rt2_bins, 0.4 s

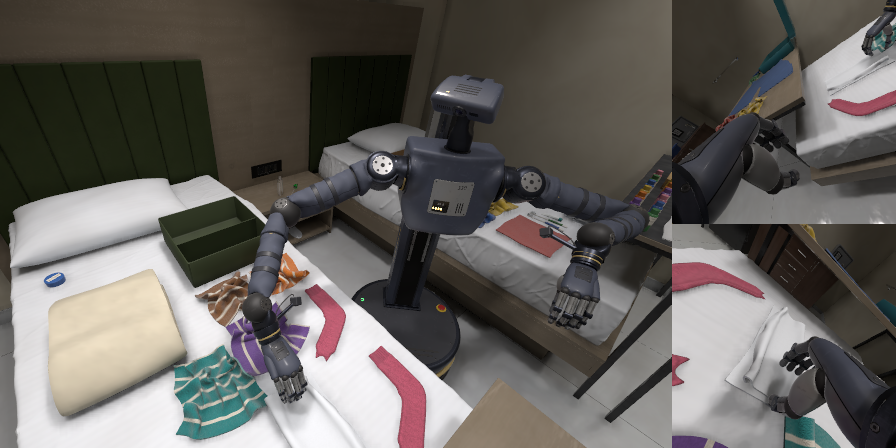R 577 -414 632, 10 11 -99, 71 69 15, 46, tips 15 16 124, 21 77 125, 4 78 125, -13 78 121, -28 80 109. L 448 219 853, 23 -13 -97, -84 48 -26, 43, tips 15 -18 124, 21 -75 126, 4 -76 125, -13 -76 122, -27 -78 110. Base. Camera 1015 -324 1437, -83 -3 -56, -8 99 7

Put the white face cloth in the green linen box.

0 128 128 111 128 127 130 132 128 128 128 128 128 128 128 128 128 128 128 128 128 128 128 128 128 128 128 128 128 142 128 128 128 128 128 128 128 128 128 128 128 128 128 128 128 128 128 128
